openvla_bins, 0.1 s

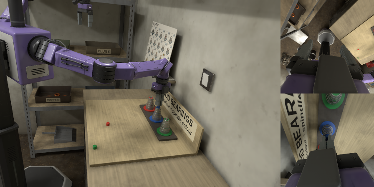R 102 53 1129, -9 91 41, -81 17 -55, 7. L -369 -466 1368, -10 91 40, 78 32 -54, 94. Base. Camera 1481, 11 -91 -40

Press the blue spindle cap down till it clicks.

125 123 125 128 125 126 23 128 128 128 128 128 128 255 128 128 128
